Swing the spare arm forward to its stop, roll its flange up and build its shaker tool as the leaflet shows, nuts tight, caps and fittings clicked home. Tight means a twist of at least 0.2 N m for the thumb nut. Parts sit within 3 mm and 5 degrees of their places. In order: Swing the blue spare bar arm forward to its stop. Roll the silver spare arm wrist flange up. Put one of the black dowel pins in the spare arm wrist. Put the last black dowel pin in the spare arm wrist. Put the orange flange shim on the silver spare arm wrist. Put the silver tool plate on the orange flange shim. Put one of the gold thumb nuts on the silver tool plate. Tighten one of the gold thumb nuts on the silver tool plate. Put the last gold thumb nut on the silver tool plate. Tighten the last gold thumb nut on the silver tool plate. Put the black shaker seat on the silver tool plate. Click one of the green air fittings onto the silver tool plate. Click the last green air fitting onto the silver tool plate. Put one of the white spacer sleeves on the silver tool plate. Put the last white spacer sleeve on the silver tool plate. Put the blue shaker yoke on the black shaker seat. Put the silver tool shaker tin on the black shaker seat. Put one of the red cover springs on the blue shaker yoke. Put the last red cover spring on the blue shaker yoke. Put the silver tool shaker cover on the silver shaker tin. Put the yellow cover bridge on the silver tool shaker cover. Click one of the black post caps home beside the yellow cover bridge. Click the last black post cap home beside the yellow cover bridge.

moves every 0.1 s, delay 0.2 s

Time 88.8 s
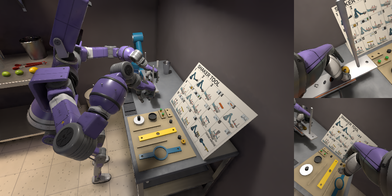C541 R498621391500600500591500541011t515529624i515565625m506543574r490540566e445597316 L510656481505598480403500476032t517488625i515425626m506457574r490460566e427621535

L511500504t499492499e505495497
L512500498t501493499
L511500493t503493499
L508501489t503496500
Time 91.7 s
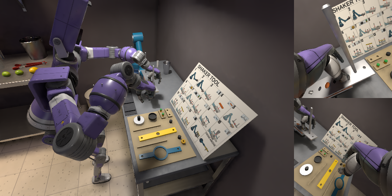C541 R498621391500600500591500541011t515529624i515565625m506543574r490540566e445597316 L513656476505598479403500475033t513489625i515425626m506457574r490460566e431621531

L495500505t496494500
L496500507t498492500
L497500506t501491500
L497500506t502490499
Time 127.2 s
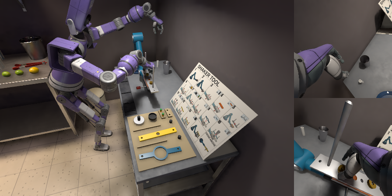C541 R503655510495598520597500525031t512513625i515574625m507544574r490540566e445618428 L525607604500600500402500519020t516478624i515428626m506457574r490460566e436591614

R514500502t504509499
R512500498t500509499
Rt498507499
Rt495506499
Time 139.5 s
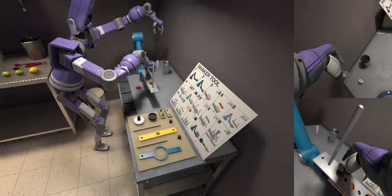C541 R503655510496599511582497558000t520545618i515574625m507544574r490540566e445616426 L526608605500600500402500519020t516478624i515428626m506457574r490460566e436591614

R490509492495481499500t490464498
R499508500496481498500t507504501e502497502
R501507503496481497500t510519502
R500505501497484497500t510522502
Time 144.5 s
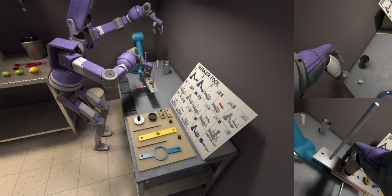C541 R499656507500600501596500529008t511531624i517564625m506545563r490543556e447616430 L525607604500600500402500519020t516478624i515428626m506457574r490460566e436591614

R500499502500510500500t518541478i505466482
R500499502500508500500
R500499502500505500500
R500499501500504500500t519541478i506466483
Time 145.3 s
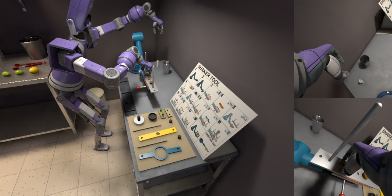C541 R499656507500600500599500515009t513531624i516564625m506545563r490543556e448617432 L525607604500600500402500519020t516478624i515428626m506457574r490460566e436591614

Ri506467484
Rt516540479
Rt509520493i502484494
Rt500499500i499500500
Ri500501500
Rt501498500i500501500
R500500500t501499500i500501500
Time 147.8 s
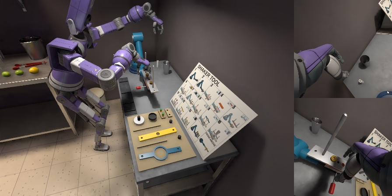C541 R492645492501600500599499516049t515503625i515591626m506543574r490540566e441612418 L525607604500600500402500519020t516478624i515428626m506457574r490460566e436592614

R489507448500498501500
R492512446
R494512447500499501500
R499515447500498500500
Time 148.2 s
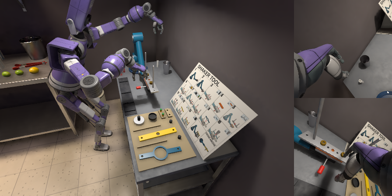C541 R486647471500600500598500519049t515503625i515591626m506543574r490540566e424611401 L525607604500600500402500519020t516478624i515428626m506457574r490460566e436591614

R508520452
R517525457500499500500
R524528460
R527530463500499500500e499503500
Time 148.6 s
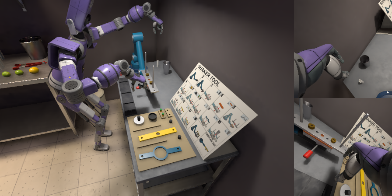C541 R489655450500600500598500521049t515503625i515591626m506543574r490540566e410610393 L525607604500600500402500519020t516478624i515428626m506457574r490460566e435591614

R528530464500499500500
R529530464500499500500
R529531464500499500500
R524531471
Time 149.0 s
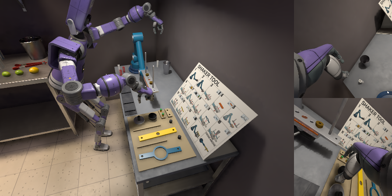C541 R500668434499600500597500523049t515503625i515591626m506543574r490540566e411612394 L525607604500600500402500519020t516478624i515428626m506457574r490460566e436591614

R514530483
R506522493499500499500
R502510499
R500502500
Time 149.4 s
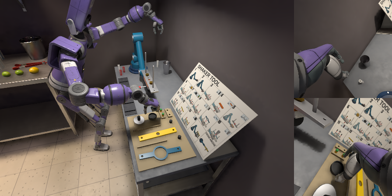C541 R507680425500600500597500524049t515503625i515591626m506543574r490540566e414617397 L525607604500600500402500519020t516478624i515428626m506457574r490460566e436591614

hold
hold
R501506500500499500500
R502515500
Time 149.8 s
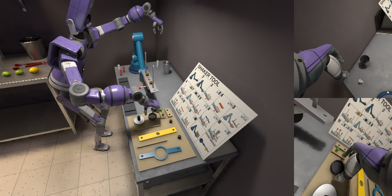C541 R507680425500600500597500523049t515503625i515591626m506543574r490540566e414617397 L525607604500600500402500519020t516478624i515428626m506457574r490460566e436591614

R502521501
R501521501
R500513500
R500507500
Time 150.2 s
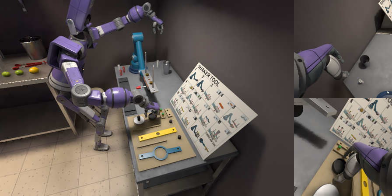C541 R508688425500600500597500524049t515503625i515591626m506543574r490540566e416620398 L525607604500600500402500519020t516478624i515428626m506457574r490460566e436591614

R500501500
hold
Rt500499500
Rt500504500i500496500
hold
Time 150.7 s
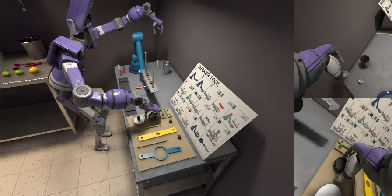C541 R508689425500600500597500524049t515503625i515591626m506543574r490540566e416621399 L525607604500600500402500519020t516478624i515428626m506457574r490460566e436591614

Ri500496500
Rt500504500i500496500
Ri500496500
Rt500503500i500496500
Rt500503500i500495500
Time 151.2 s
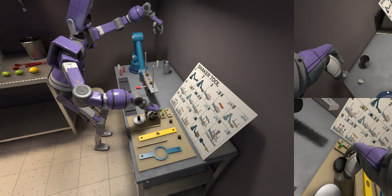C541 R508689425500600500597500524041t515508625i515584626m506543574r490540566e416621399 L525607604500600500402500519020t516478624i515428626m506457574r490460566e436591614

Rt500503500i500495500
Rt500503500i500495500
Rt500502500i500497500
Rt501509499i501491499m500500498r500500498
Rt501516499i501485498m500500497r500500497
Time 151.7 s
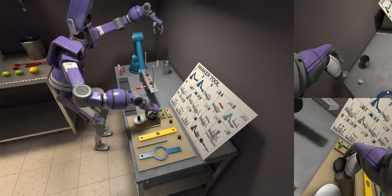C541 R508689425500600500597500524036t515510625i515580626m506543574r490540566e416621399 L525607604500600500402500519020t516478624i515428626m506457574r490460566e436591614

Rt501517498i502483497m500500497
Rt501519498i502481497m500500497r500500497
Rm500500497r500500497
Rm500500497
Rm500500497r500500497
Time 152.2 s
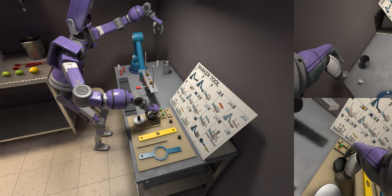C541 R508689425500600500597500524035t515512625i515579625m506543570r490540562e416621399 L525607604500600500402500519020t516478624i515428626m506457574r490460566e436591614

R498490502
R495474505m500500497r500501497e495486493
R487463513
R477461522m500500497r500501498
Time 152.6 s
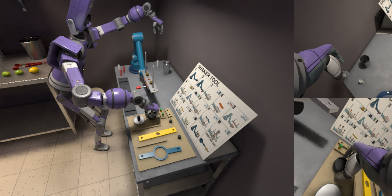C541 R507685426500600500597500524035t515511625i515578625m506544567r490540559e415619397 L525607604500600500402500519020t516478624i515428626m506457574r490460566e436591614

R472462529
R471463530
R471464531m500501499r500501499
R473465532
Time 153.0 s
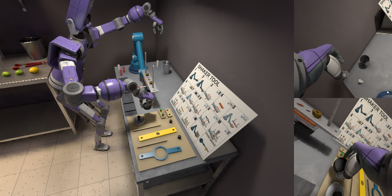C541 R496668437501600499597499524035t515511625i515578625m506544564r490541557e409612393 L525607604500600500402500519020t516478624i515428626m506457574r490460566e436591614

R477469537
R483472545
R492478550e530501514
R501483552e539503522
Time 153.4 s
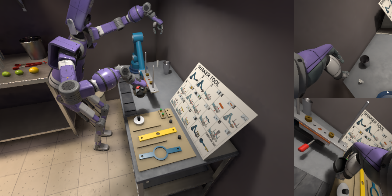C541 R486655453501600500597499524035t515511625i515578625m506544563r490542556e410610393 L525607604500600500402500519020t516478624i515428626m506457574r490460566e436591614

R511487553e545504529
R522491549
R528493548
R530494547
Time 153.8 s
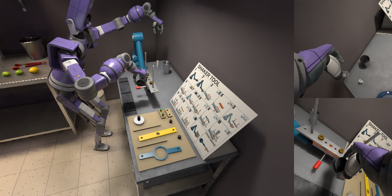C541 R491649475500600500597500524035t515511625i516578625m506544563r490542556e428611404 L525607604500600500402500519020t516478624i515428626m506457574r490460566e436592614

R526500539
R519508528
R510510515
R504506505t502519497r500501500
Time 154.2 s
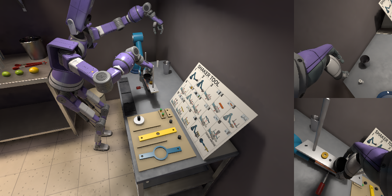C541 R502649491499600499597501524035t515511625i516578625m506544563r490542556e442613420 L525607604500600500402500519020t516478624i515428626m506457574r490460566e436591614

hold
hold
hold
R501502500500501500500
R502504500500501501500
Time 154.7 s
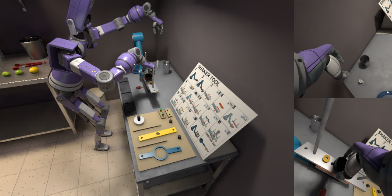C541 R503650493500600500597500524035t515512624i515579625m506544563r490543556e442614421 L525607604500600500402500519020t516478624i515428626m506457574r490460566e436591614

R501507500
R500510500
R500512500
R500511500
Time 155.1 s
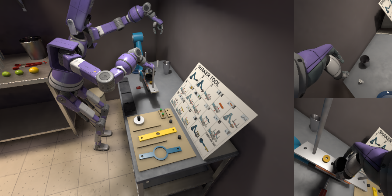C541 R503652493499600500597501524035t515512624i515579625m506544563r490543556e442616422 L525607604500600500402500519020t516478624i515428626m506457574r490460566e436591614

R500507500
hold
hold
Rt502514499i501486498
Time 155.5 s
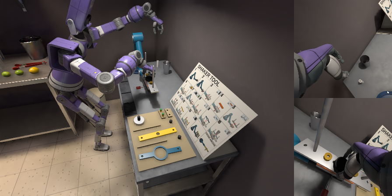C541 R503656493499600500597501523035t515512624i515579625m506544563r490543556e442617422 L525607604500600500402500519020t516478624i515428626m506457574r490460566e436591614

Rt501505500i500495500
Rt500499500i500501500
hold
Rt499498500i500502500
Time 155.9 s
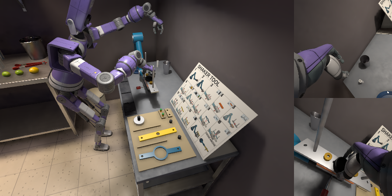C541 R503656493499600500597501523037t515510624i515580625m506544563r490543556e442617422 L525607604500600500402500519020t516478624i515428626m506457574r490460566e436591614

Rt500498500i500502500
Rt500495500i500506500m500500502r500499502
Rt500493500i500509500m500499506r500499505
Rt500495500m500498507r500497506
Rm500499507r500498507
Rm500500505
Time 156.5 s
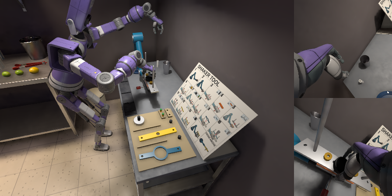C541 R503656493499600500597501523048t515503624i515589626m506543568r490542560e442617422 L525607604500600500402500519020t516478624i515428626m506457574r490460566e436591614

Rm500501504r500500504
hold
hold
R497487495t500506500i500495500e499490494
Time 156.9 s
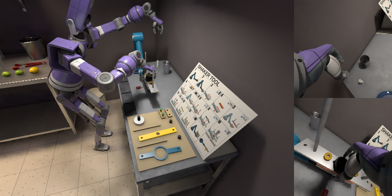C541 R503656493499600500597501523049t515503624i515590625m506544574r490540566e442617422 L525607604500600500402500519020t516478624i515428626m506457574r490460566e436591614

R492475488501500500500t500511500i500489500
R484475476502500501500t500512500i500488500
R476483464502500501500t500511500i500488500
R472487458503500501500t500510500i500488500
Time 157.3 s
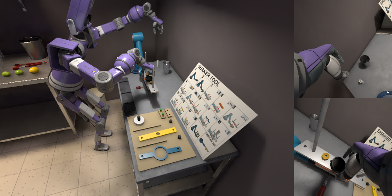C541 R500649488499600501597501524036t515512624i515581626m506544574r490540566e439613416 L525607604500600500402500519020t516478624i515428626m506457574r490460566e436592614

R473489458503499501500t500509500i500495500
R478491454503499501500t500508500i500494500
R486494452503500501500t500501499i500495499
R501501452503500501500t501505499i501488498m500500498r500500498e465490477
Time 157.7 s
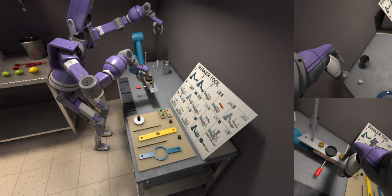C541 R489644470499600505597500524020t515523624i515572626m506544574r490540566e423610400 L525607604500600500402500519020t516478624i515428626m506457574r490460566e436592614

R516510456503500502500t500499500i500499500m500500501r500499500
R527518463503500501500t500506499i500496499m500500499r500500499
R533525469503500501500t500499501i499505501m500500501r500500501
R535529478502500500500t500500501
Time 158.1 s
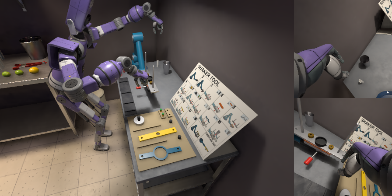C541 R494647451497599510597500524015t515525624i516566625m506544574r490540565e413608394 L525607604500600500402500519020t516478624i515428626m506457574r490460566e436592614

R537533484502500500500
R537535487502500500500
R538536488502500500500
R538536489503500500500
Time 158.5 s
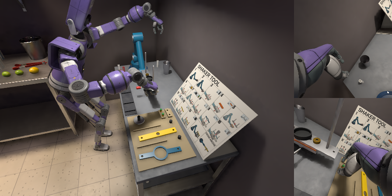C541 R509660443496599514597501525016t515525625i515568625m506544574r490540566e419614399 L525607604500600500402500519020t516478624i515428626m506457574r490460566e436592614

R535535490
R523533493501500499500
R512529497e510510513
R505517500
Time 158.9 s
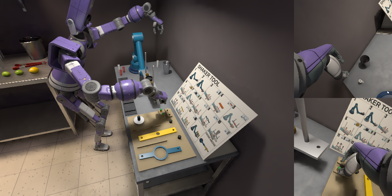C541 R522675438495598517597500525016t515525625i515568625m506544574r490540566e429621408 L525607604500600500402500519020t516478624i515428626m506457574r490460566e436592614

R502506501
hold
hold
R500509500
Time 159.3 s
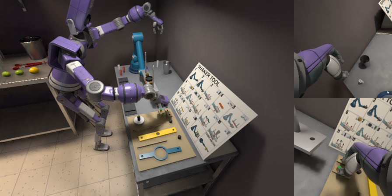C541 R523679438496598517597500525016t515525625i515568625m506544574r490540566e430623410 L525607604500600500402500519020t516478624i515428626m506457574r490460566e436591614

R500518500
R500522500
R500519500
R500511500500501500500
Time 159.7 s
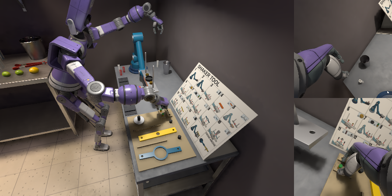C541 R523685438496598517597500525016t515525625i515568625m506544574r490540566e430625411 L525607604500600500402500519020t516478624i515428626m506457574r490460566e436591614

hold
R500500500
hold
Rt500505500i500497500
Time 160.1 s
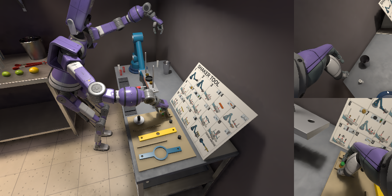C541 R523688438496598517597500524016t515525625i515568625m506544574r490540566e430627412 L525607604500600500402500519020t516478624i515428626m506457574r490460566e436591614

Rt500507500i500495500
Ri500495500
Rt500506500i500495500
Rt500506500i501495500
Rt500506500i501495500
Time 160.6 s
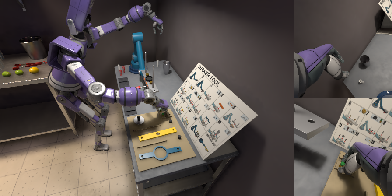C541 R523688438496598517597500524007t515532625i515563626m506544574r490540566e430627412 L525607604500600500402500519020t516478624i515428626m506457574r490460566e436591614

Rt500506499i501495500
Rt500505498i500496498
Rt501511496i501489496m500500498r500500498
Rt502517493i503483493m500500497r500500497
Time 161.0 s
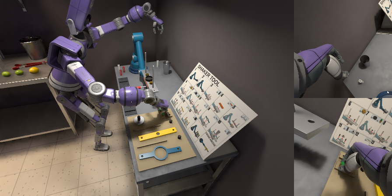C541 R523688438496598517597500524002t515535625i516561626m506544574r490540566e430627412 L525607604500600500402500519020t516478624i515428626m506457574r490460566e436591614

Rt502518494i503483494
Rm500500497r500500497
Rt501516494m500500497r500500497
Rm500500497
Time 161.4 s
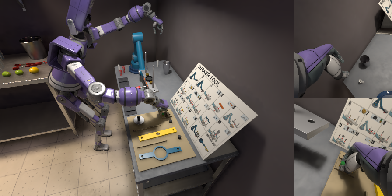C541 R523688438496598517597500524000t515537624i516560625m506544571r490540563e430627412 L525607604500600500402500519020t516478624i515428626m506457574r490460566e436591614

Rt502516494m500500497r500500497
R500497501
R499483503m500500497r500501497
R498466505
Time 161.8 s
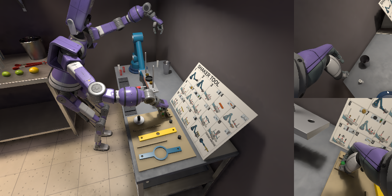C541 R523688438496598517597500524000t515537624i516560625m507544567r490540559e430627412 L525607604500600500402500519020t516478624i515428626m506457574r490460566e436591614

R496454510m500500497r500501498
R494449515e497477488
R489449519
R484452521m500501498r500501499
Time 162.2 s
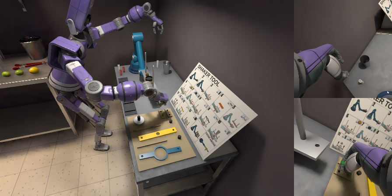C541 R522670443496598517597499524000t515537624i516560625m507544564r490541557e429619407 L525607604500600500402500519020t516478624i515428626m506457574r490460566e436591614

R481455525
R480460528
R484479526501501501500
R490496521
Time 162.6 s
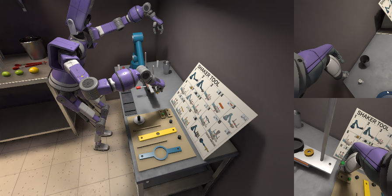C541 R514651453497599517597499524001t515537624i516560625m507545563r490542556e427612404 L525607604500600500402500519020t516478624i515428626m506457574r490460566e436591614

R495503512
R499502504500499500500
hold
hold
